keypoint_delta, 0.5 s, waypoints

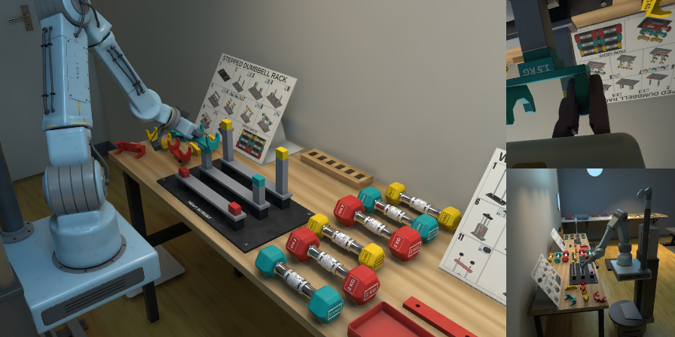R -187 592 1343, 62 63 47, -60 -1 80, 11. Base. Camera 745, -1 47 88, 100 2 0

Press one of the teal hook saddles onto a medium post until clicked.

R500501501506500491494500508 B500500500
